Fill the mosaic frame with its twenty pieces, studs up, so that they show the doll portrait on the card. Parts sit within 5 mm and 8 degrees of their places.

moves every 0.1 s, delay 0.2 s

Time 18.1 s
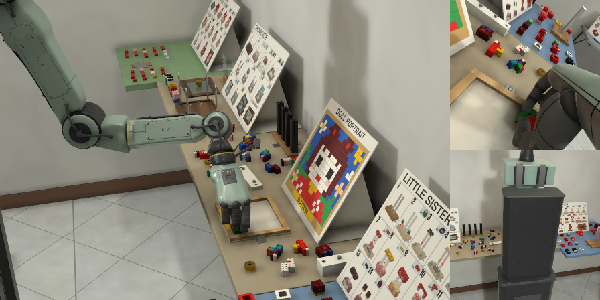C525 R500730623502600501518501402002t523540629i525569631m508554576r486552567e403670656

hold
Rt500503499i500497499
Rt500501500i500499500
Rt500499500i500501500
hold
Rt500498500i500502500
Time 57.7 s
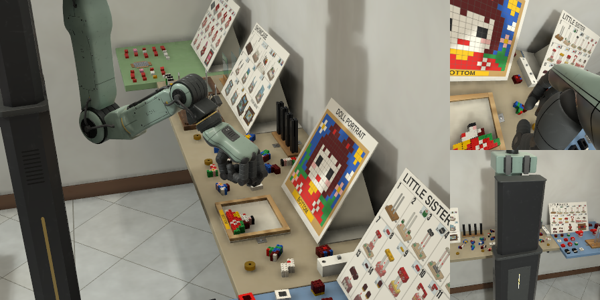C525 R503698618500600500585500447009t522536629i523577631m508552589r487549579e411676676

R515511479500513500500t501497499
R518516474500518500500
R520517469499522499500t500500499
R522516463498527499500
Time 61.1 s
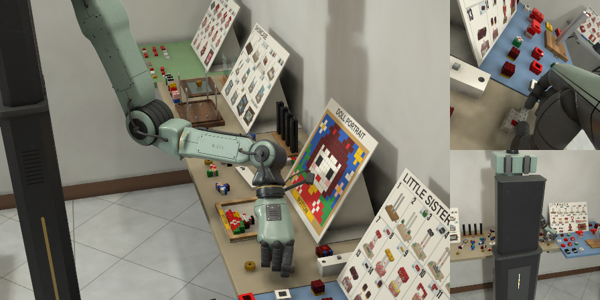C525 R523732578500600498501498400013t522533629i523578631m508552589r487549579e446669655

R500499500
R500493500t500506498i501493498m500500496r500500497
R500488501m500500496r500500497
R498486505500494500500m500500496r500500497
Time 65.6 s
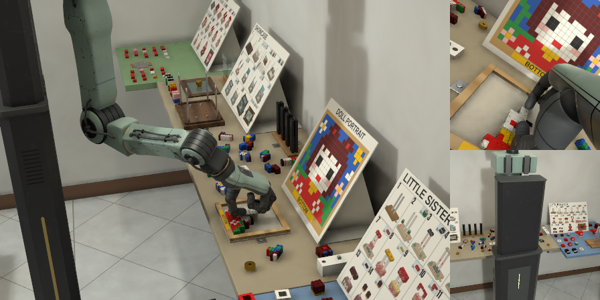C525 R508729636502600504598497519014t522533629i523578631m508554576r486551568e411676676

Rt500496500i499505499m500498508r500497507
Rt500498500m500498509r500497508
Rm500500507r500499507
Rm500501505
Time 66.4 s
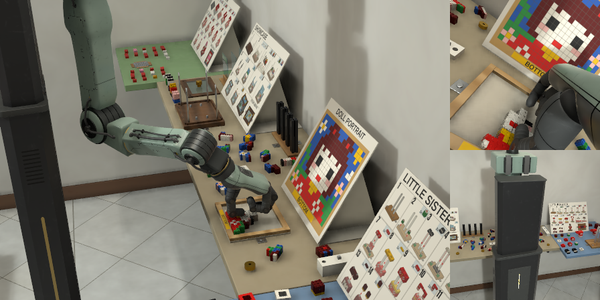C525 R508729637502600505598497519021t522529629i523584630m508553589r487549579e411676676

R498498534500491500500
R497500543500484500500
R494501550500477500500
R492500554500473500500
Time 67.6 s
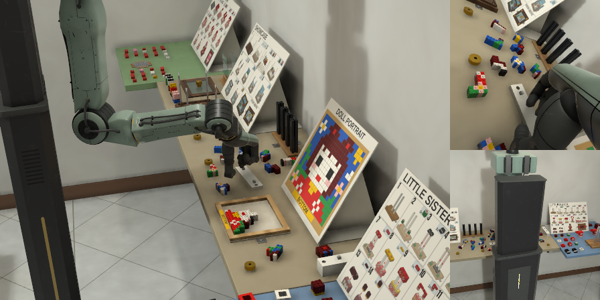C525 R499726697500600501539499592021t522529629i523584630m508553589r487548580e408676675

R487496541502477499500
R487497534501481500500
R490499528501484501500
R492502521502489501500
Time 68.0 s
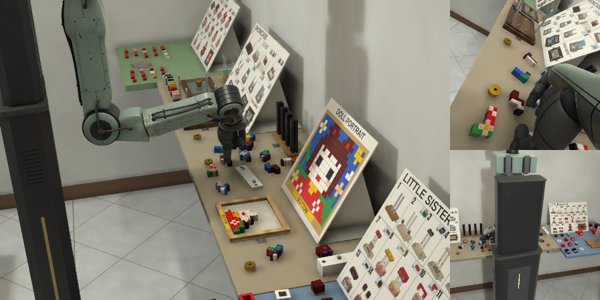C525 R493724717500600501502499600021t522529629i523584630m508553589r487548580e413676674

R495504515502494500500
R497503507501497500500
R499501502
hold
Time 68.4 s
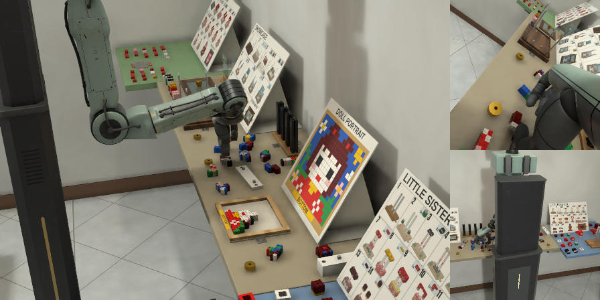C525 R489725726500600502487498599021t522529629i523584630m508553589r487548580e416676675

hold
R501506500500499500500
R501512500
R501513501500499500500
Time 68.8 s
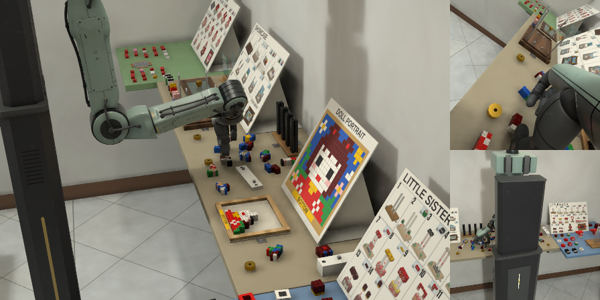C525 R489726726500600502486498599021t522529629i523584630m508553589r487548580e416676675

R500512500
R500508500
R500504500
R500501500
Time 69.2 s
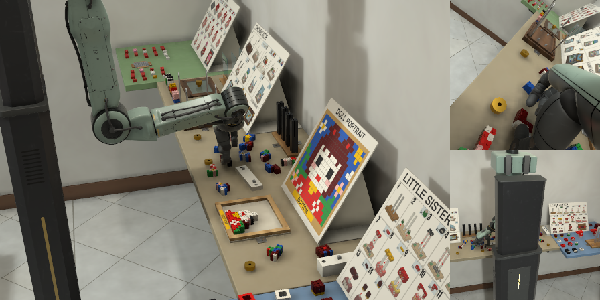C525 R490731726499600502485498599021t522529629i523584630m508553589r487548580e416676675

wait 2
Rt500504500i500497500
Rt500505500i501495500
hold
Ri501495500
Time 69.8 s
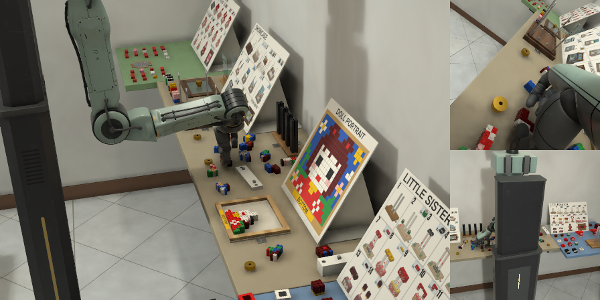C525 R490732726500600502485498599016t522532629i523581630m508553589r487548580e416676675

Rt500501500i500495500
Rt500497500i500499500
Rt500500499i500499499m500500499r500500499
Rt501504498i501497498m500499496r500500496
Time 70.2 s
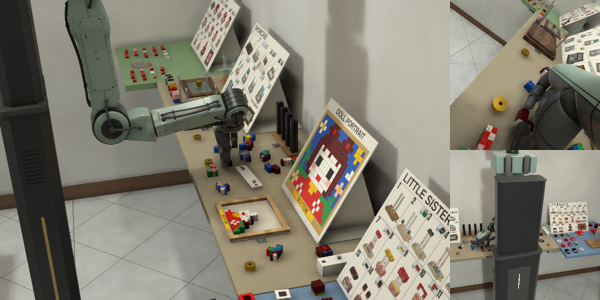C525 R490732726500600502485498599014t522532629i523577631m508553589r487548580e416676675

Rt501507498i501494498
Rm500500496r500500496
R500497500m500500496r500500497
R500490500i501493497m500500496r500500497
R501485495m500500496r500501497
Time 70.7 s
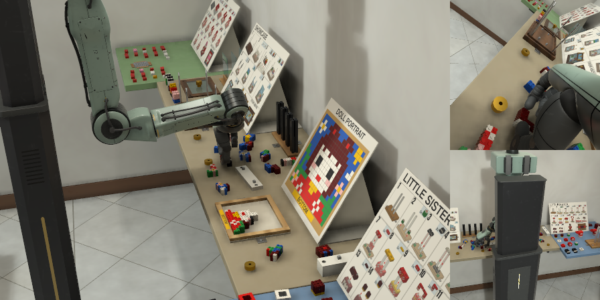C525 R490732726499600502485498599013t523533629i524577631m508552585r487548575e416676675

R504484487t500505497m500500496r500501497
R508487476500502500500
R513491465500506500500m500500497r500501497
R516495457500513501500
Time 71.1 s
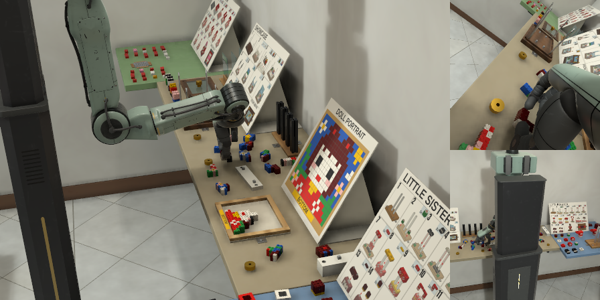C525 R491725722500600502486498599013t523533629i523577631m508552579r487549571e417676675

R517497451499522501500m500501498r500501498
R518498447499529501500
R518498445499532500500m500501499r500501499
R518498444499533500500
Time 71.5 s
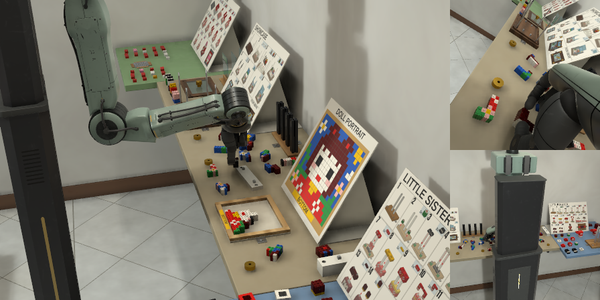C525 R497723702499600503511497599013t523533629i523578631m508553576r487551568e414676674

R518498445499534501500
R519498445498534501500
R519498445498534500500
R518498446498532500500
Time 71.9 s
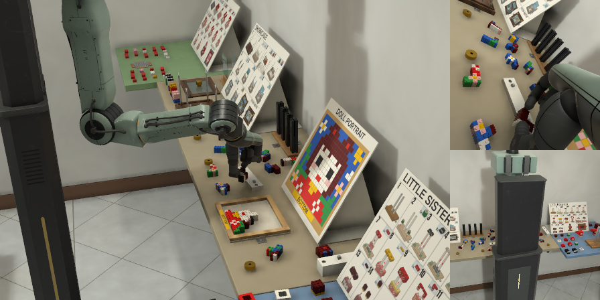C525 R505722677500600504558497581014t523533629i523578631m508554576r487551568e411676675

R517498449499529500500
R515499455499526500500
R514499460498523500500
R512500465498519500500
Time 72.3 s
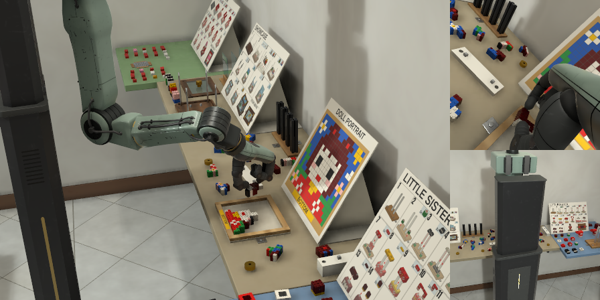C525 R512721654501600504589498546014t523533629i523578631m508554576r487551568e413676674

R510502470499514499500
R507505478499508499500
R504509488499503500500
R502510495
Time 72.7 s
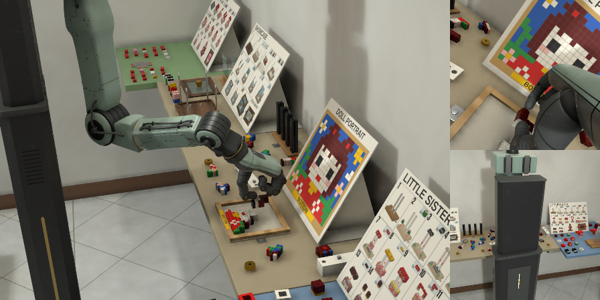C525 R517721640502600504597498523014t523533629i523578631m508554576r487551568e416676672

hold
R500501500t498505497
hold
hold
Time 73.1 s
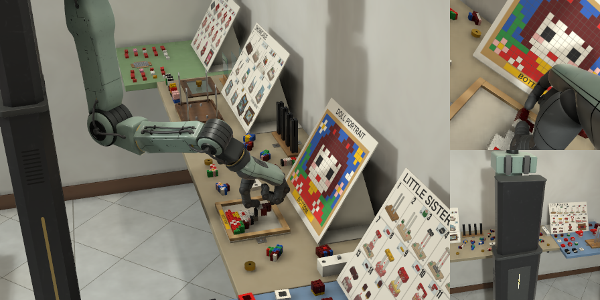C525 R517724637501600503598498521014t523533629i523578631m508554576r487551568e417676672

R499501500498499499500
R498501500497497498500
R498502500
R499504500
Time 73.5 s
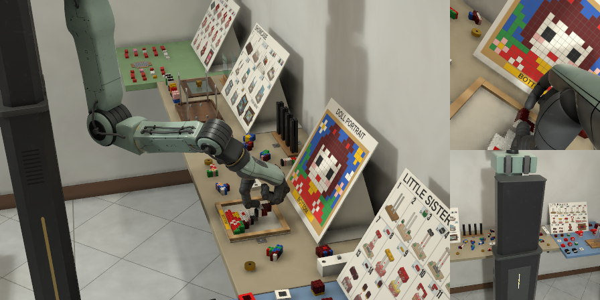C525 R517725637502600501597498523014t521533629i523578631m508554576r487551568e416676673

R500506500
R500507500
R500507500500500499500
R500507500
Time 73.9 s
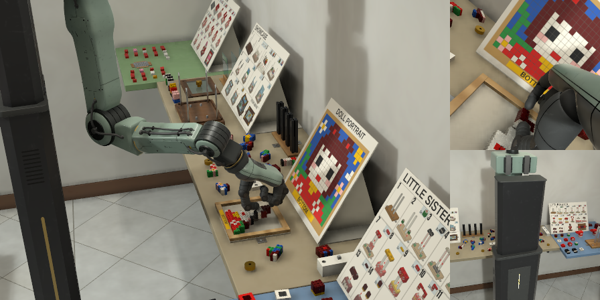C525 R517727637503600500597497524014t521533629i523578631m508554576r487551568e416676673

R498505501
R498501502
hold
R500500501
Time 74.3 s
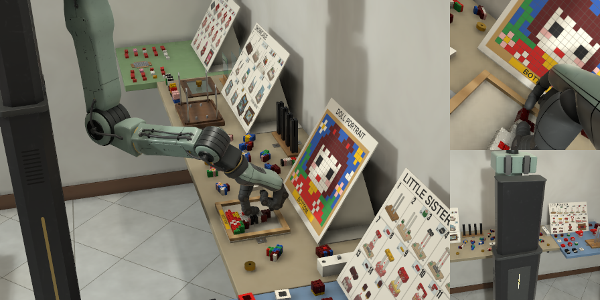C525 R516729638504600500597496524014t521533629i523578631m508554576r487551568e415676673

hold
Rt501505497
hold
hold
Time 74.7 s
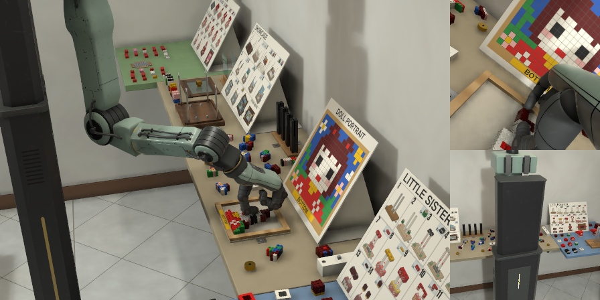C525 R516729638504600500597496524014t521533629i523578631m508554576r487551568e414676674

Rt500503499i501496499
Rt499500500i500499500
Rt499499500i500501500
hold
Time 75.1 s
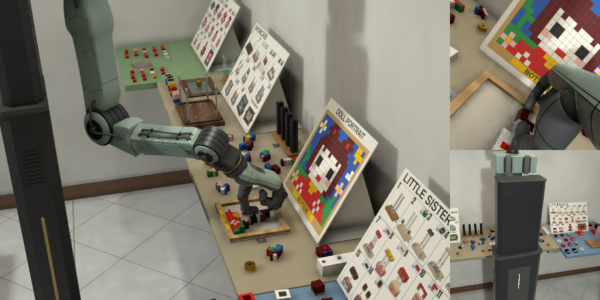C525 R516729638504600500597496524014t522533629i524578631m508554576r487551568e414676674

Rt500498500i500502500
Rt500496500i499505500m500499506r500498505
Rt501497500m500498509r500497508
Rm500498509r500497508
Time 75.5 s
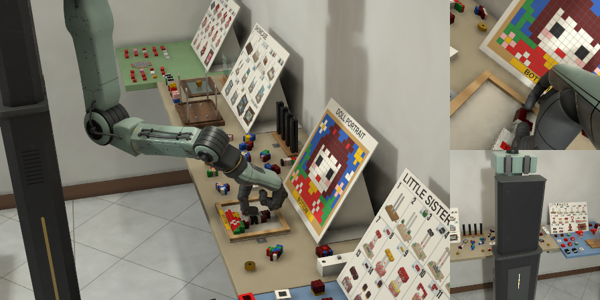C525 R516729638504600500597496524017t521530629i523580631m508553577r487551569e415676674

Rm500500507r500499506
Rr500500504
R499498502m499501503
R498494507
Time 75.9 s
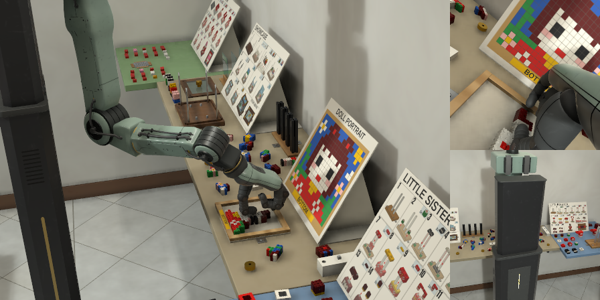C525 R516729638504600500597496524020t522529629i523583631m508552587r487548578e415676674

R496493518500499500500m500500501r500500501
R494496529
R493500540500496500500
R491501548500492500500
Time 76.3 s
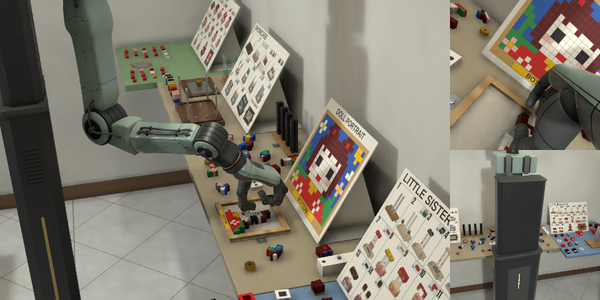C525 R515727644504600500597496525020t522529629i523583631m508552589r487548579e410676676

R490500552500490500500
R490500554501489500500
R490500555501488500500
R489500555501487500500
